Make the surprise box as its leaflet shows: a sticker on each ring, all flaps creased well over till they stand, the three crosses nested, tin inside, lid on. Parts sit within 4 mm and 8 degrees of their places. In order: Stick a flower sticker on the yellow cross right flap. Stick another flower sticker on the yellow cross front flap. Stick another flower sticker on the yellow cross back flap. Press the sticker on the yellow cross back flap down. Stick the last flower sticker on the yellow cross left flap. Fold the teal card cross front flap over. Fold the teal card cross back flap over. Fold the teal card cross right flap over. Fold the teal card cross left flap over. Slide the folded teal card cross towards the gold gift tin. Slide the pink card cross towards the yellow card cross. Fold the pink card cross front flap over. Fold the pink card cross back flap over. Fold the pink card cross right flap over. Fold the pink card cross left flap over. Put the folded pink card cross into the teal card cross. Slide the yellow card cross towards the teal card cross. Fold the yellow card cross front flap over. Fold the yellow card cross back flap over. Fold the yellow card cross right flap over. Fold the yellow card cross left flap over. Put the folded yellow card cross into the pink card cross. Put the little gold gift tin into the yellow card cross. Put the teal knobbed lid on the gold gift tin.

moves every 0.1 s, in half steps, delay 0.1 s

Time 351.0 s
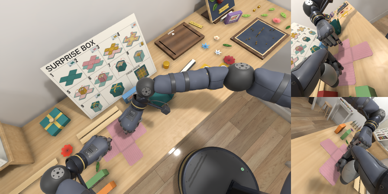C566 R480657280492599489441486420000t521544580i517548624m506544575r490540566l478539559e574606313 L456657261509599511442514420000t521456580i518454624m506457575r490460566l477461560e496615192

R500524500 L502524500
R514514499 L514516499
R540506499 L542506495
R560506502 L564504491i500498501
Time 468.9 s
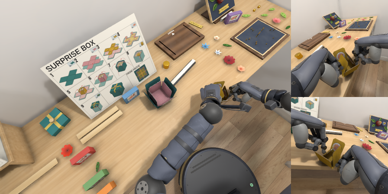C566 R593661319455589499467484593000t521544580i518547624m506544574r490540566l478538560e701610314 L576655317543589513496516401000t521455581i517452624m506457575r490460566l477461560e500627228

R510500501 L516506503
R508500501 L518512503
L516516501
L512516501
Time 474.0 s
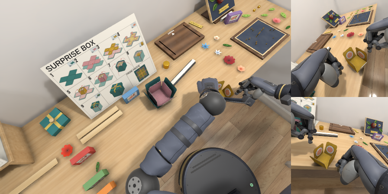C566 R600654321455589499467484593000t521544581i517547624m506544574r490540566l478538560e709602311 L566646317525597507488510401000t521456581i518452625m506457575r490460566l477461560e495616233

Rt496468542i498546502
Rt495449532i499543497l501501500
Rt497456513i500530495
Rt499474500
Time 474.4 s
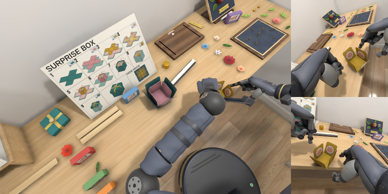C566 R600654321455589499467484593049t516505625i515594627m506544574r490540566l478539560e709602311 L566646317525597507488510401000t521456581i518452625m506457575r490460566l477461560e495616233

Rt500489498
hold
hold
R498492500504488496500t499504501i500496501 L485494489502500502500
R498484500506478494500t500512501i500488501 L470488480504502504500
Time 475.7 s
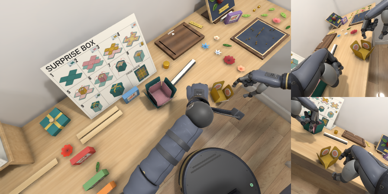C566 R599646321467594493432481571027t515517624i515575625m506544574r490540566l478539560e712592311 L551640307519598510483514402000t521456581i518452625m506457575r490460566l477461560e485609218

R498482502507472491500t500508500i500495500 L464486479502502506500
R498482500507472491500t500506499i501491498m500500499r500500499l501500499 L466486476502502504500e485474463
R494482500508474493500t500501500i500497500m501500500l501500500 L466484478504504504500
R492484501506474494500t501507498i501493498m500500499l500500499 L466484478502504504500
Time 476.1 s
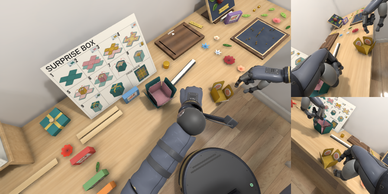C566 R599641321475596492416482552011t515527624i516564625m506544574r490540566l479539560e711587313 L542636302516598513480516403000t521456581i518452625m506457575r490460566l477461560e481603207

R492488503505472492500t501518495i502485495m500500497r500500497l500500498e487480513 L466486478502504504500
R490492503507472491500t500502500i500498500m499500500r501500500l501500500e483480515 L464486479502504506500
R484494503508474493500t500505499i500496499m500500499r500500499l501500499e479484518 L464484479504502506500
R482498503508474493500t499490503i498511503m500500502r500500502l500500501e471486520 L466484478504502504500
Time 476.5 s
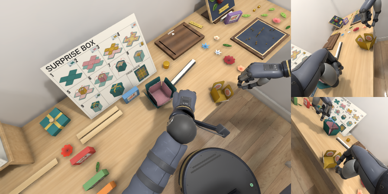C566 R597639322481598493408485535000t516538622i517554622m506543572r490540564l479539558e709584315 L535633298513598515476517404000t521456581i518452625m506457575r490460566l477461560e480600201

R484502503507472491500 L466486478502504504500
R484502505507472491500 L464486479502504504500
R486506505508474493500 L466486478502502504500
R488510503508474493500 L466484478502504506500
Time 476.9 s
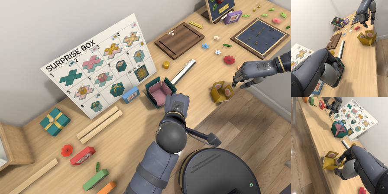C566 R594639323488599495402489514010t515529624i515564625m506544574r490540566l478539559e702581319 L528630293510598517474519405000t521456581i518452625m506457575r490460566l477461560e479595191

R490514501508472493500 L466484478504504506500
R490514503506474494500 L468486480504502504500
R494508500504486496500 L481492487
R498502500
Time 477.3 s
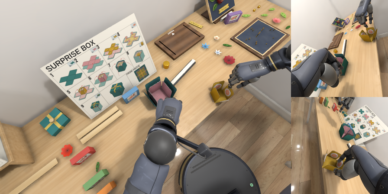C566 R592642323494600498400494493011t515528625i515565625m506544574r490540566l478539559e697582322 L520627289506598520471521407000t521456581i518452625m506457575r490460566l477461560e479591183

L500500500
R502500500500500500500
R502502500
R502510500
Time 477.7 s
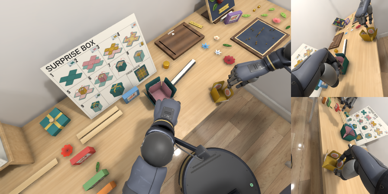C566 R591642323494600499401494492011t515528625i515565625m506544574r490540566l478539559e696582323 L519626288506598520471521407000t521456581i518452625m506457575r490460566l477461560e479591182

R502520502500500502500
R500524502 L500500500
R500524500
R500524500
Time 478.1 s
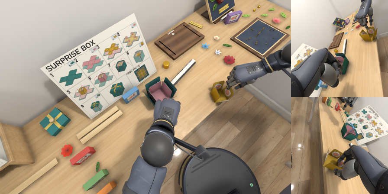C566 R592646324493600499401493491011t515528625i515565625m506544574r490540566l478539559e696584322 L519626288506598520471521407000t521456581i518452625m506457575r490460566l477461560e479591182

R500522500
R500514500
hold
hold
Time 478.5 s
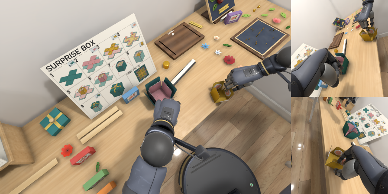C566 R592650324493600499401493492011t515528625i515565625m506544574r490540566l478539559e696585323 L519626288506598520471521407000t521456581i518452625m506457575r490460566l477461560e479591182

Rt500505500i500497500
Rt500506500i500496500
Rt500506500i500496500
Rt500505500i500496500
Rt500505500i500496500
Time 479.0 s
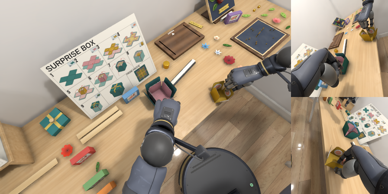C566 R592650324493600499401493492004t515534625i515561625m506544574r490540566l478539559e696585323 L519626288506598520471521407000t521456581i518452625m506457575r490460566l477461560e479591182

Rt500505500i500496500
Rt500505500i501495500
Rt500505500i501495500
Ri501495500
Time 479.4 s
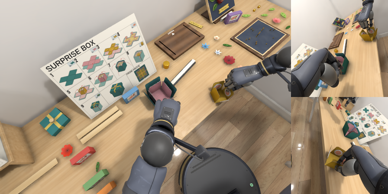C566 R592650324493600499401493491000t515539625i516557626m506544574r490540566l478539559e696585323 L519626288506598520471521407000t521456581i518452625m506457575r490460566l477461560e479591182

Rt500505498i500496498r500500499
Rt501509496i501492496m500500497r500500497l500500498
Rt501511496i501491496l501500497
Rm500500497r500500497
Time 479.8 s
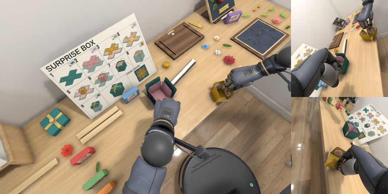C566 R592650324493600499401493491000t515541624i516555625m506544573r490540565l478539559e696585323 L519626288506598520471521407000t521456581i518452625m506457575r490460566l477461560e479591182

Rm500500497r500500497l501501498
Rm500500497r500500497l501501498
R500494500i502490497m500500497r500500497l500500498
R502466500498500504500m500500497r500500497l500500498
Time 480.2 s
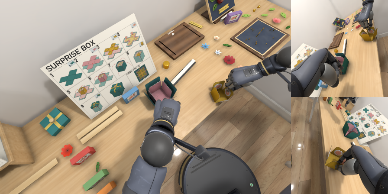C566 R592650324493600499401493492000t515542624i516555625m506544569r490540561l479540555e696585323 L519626288506598520471521407000t521456581i518452625m506457575r490460566l477461560e479591182

R506438502497500510500e527478488
R512444501495500520500m500500497r500501498l500501498
R516460501494500531500
R518468503492500533500
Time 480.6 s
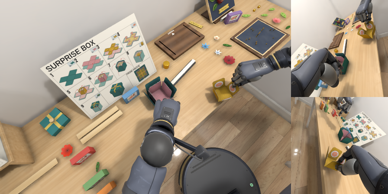C566 R593639324482598496402482492000t515542624i517555626m506544565r490540558l479541553e701583320 L519626288507598520471521407000t521456581i518452625m506457575r490460566l477461560e479591182

R516470505492500533500m500501498r500501499l500501499
R516470503493500535500
R516470503493500535500
R516470503494500532500t502510496r499501499
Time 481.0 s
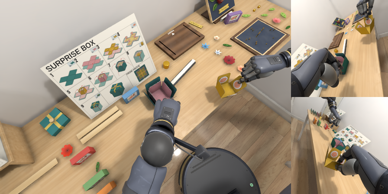C566 R596632324457590491410457494000t515542624i517555626m506545563r490541557l478542551e712587312 L519626288507598520471521407000t521456581i518452625m506457575r490460566l477461560e479591182

R514472503494500531500
R508484501495500520500
hold
R500500500
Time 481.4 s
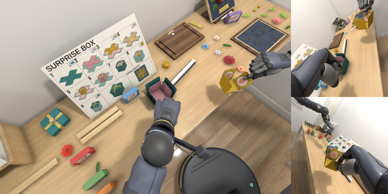C566 R598627325442580488419441496000t515542624i517555626m506545563r490542556l478542551e718592306 L519626288506598520471521407000t521456581i518452625m506457575r490460566l477461560e479591182

hold
hold
hold
B501500501
B502500501
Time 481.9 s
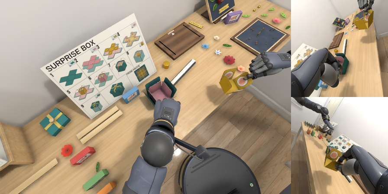C566 R598627325442580488419441496000t515542624i517555626m506545563r490542556l478542551e718592306 L519626288506598520471521407000t521456581i518452625m506457575r490460566l477461560e479591182

B504500502
B505500504
B506500505
B508500505
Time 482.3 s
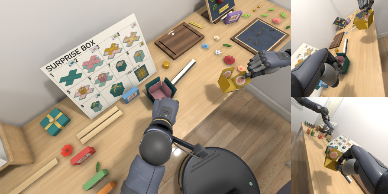C566 R596627326442580488419441495000t515542624i517555626m506545563r490542556l478542551e717592308 L518626289506598520472521406000t521456581i518452625m506457575r490460566l477461560e479591183

B509500505
Rt502509497i501490496r500501499 B509500506
B510500507
B510500507
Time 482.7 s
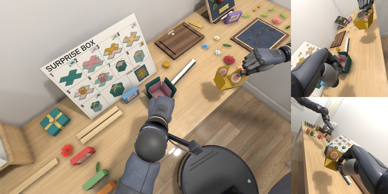C566 R592627329442580487419441494000t515542624i516555625m506545563r490543556l478542551e713592313 L515626291506598520473521406000t521456581i518452625m506457575r490460566l477461560e477591184

B510500507
B510500506
B509500506
B508500505
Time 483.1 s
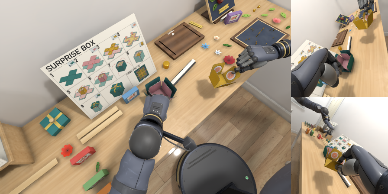C566 R587627333442580486420441492000t515542624i516555625m506545563r490543556l478542551e709592319 L511626293506598520475521405000t521456581i518452625m506457575r490460566l477461560e476591185

B508500505
B507500504
B505500503
B503500502
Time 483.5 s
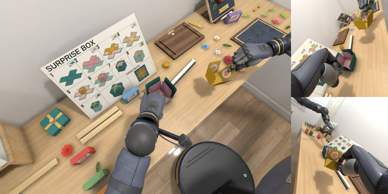C566 R584627335443580485420441491000t515542624i516555625m506545563r490543556l478542551e705592323 L508626294505598520477521405000t521456581i518452625m506457575r490460566l477461560e475591186

B502500501
hold
B501500501
B503500501
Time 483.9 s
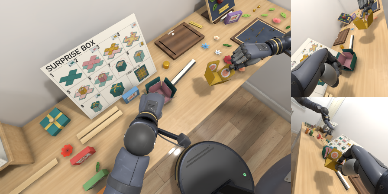C566 R583627336443580485420441491000t515542624i516555625m506545563r490543556l478542551e704592325 L507626294505598520477521405000t521456581i518452625m506457575r490460566l477461560e474591186

B504500502
B505500503
B507500505
B508500506
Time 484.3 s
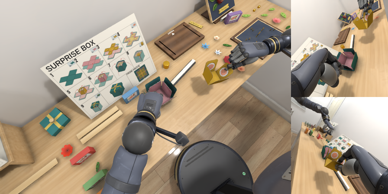C566 R581627337443580484420441490000t515542624i516555625m506545563r490543556l478542551e702592328 L506626295505598521478521405000t521456581i518452625m506457575r490460566l477461560e473591187

B509500506
B509500506
B510500506
B510500506
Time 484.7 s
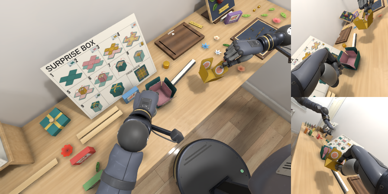C566 R577627340443580483420441489000t515542624i516555625m506545563r490543556l478542551e699592331 L502626297505598521479521404000t521456581i518452625m506457575r490460566l477461560e472591187

B510500506
B509500507
B509500506
B508500505
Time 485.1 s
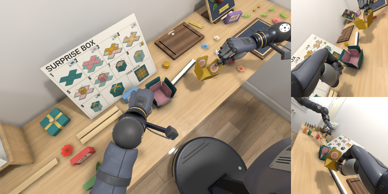C566 R573627343443580482420441487000t515542624i516555625m506545563r490543556l478542551e695592337 L499626298504598521481521404000t521456581i518452625m506457575r490460566l477461560e471591188

B507500504
B506500504
B504500503
B502500501
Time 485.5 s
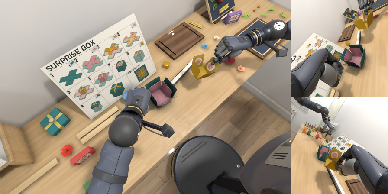C566 R570627345444580481420441486000t515542624i516555625m506545563r490543556l478542551e691592341 L496626299504598521482521404000t521456581i518452625m506457575r490460566l477461560e469591189

hold
B501500500
B503500501
B505500503
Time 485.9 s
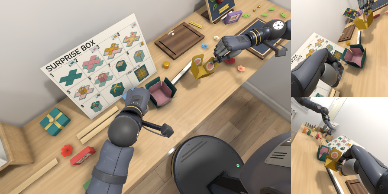C566 R569627345444580481421441486000t515542624i516555625m506545563r490543556l478542551e690592342 L496626299504598521483521404000t521456581i518452625m506457575r490460566l477461560e469591189

B506500504
B507500505
B508500506
B509500506
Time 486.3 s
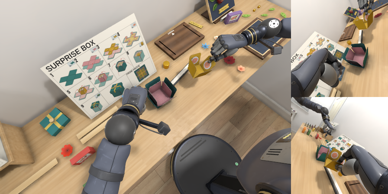C566 R566627347444580480421441485000t515542624i516555625m506545563r490543556l478542551e688592345 L493626300504598521484521404000t521456581i518452625m506457575r490460566l477461560e468591190

B510500506
B510500506
B509500506
B509500506
